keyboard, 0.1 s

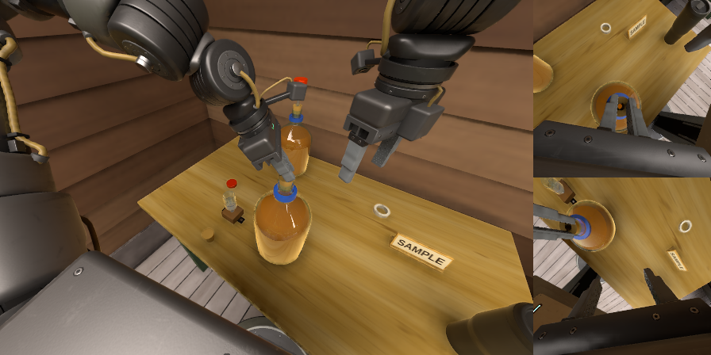R 163 193 226, 1 100 1, 88 -1 47, 70. L 45 251 276, 52 85 -1, -4 1 -100, 15. Base. Camera 1328, 0 70 72, 100 0 0

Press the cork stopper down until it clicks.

L> r5
